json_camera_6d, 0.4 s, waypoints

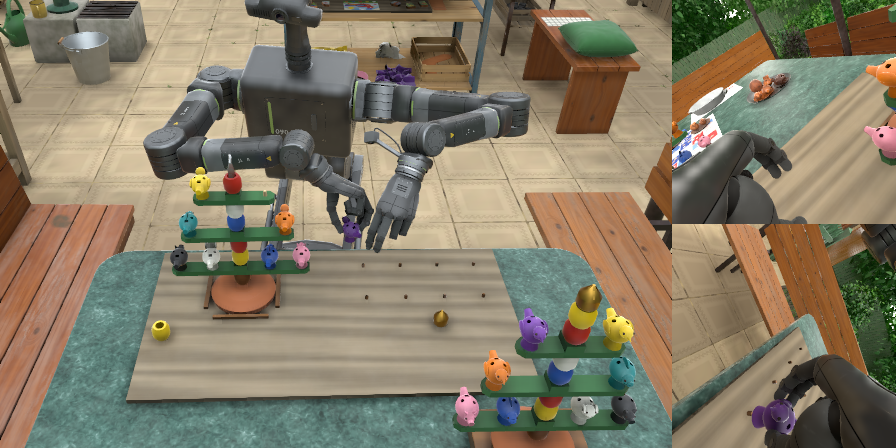R 31 5 1411, 11 96 27, 95 -18 25, 30, tips 16 25 124, 24 69 125, 6 71 125, -10 40 59, -21 40 54. L 87 28 1269, -24 82 52, 29 -45 84, 50, tips 15 -14 124, 24 -79 126, 6 -80 126, -10 -40 66, -22 -39 60. Base. Camera 999, 2 -78 -63
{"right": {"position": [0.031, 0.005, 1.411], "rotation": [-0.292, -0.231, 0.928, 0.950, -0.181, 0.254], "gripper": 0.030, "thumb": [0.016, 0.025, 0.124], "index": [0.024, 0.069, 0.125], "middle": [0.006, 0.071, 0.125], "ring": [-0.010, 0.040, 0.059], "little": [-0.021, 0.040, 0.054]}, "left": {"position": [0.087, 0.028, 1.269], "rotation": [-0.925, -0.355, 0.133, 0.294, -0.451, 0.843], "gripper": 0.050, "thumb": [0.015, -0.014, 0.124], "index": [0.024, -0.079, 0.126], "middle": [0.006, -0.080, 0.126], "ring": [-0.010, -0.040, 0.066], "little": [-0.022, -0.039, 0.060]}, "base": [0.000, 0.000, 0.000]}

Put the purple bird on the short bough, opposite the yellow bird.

{"right": {"position": [-0.027, -0.051, 1.367], "rotation": [-0.096, -0.252, 0.963, 0.995, -0.048, 0.087], "gripper": 0.014, "thumb": [0.016, 0.046, 0.118], "index": [0.023, 0.061, 0.123], "middle": [0.006, 0.060, 0.121], "ring": [-0.010, 0.040, 0.058], "little": [-0.021, 0.041, 0.052]}, "left": {"position": [0.087, 0.028, 1.270], "rotation": [-0.926, -0.354, 0.133, 0.294, -0.450, 0.843], "gripper": 0.050, "thumb": [0.015, -0.014, 0.124], "index": [0.024, -0.079, 0.126], "middle": [0.006, -0.080, 0.126], "ring": [-0.010, -0.040, 0.066], "little": [-0.021, -0.039, 0.060]}, "base": [0.000, 0.000, 0.000]}
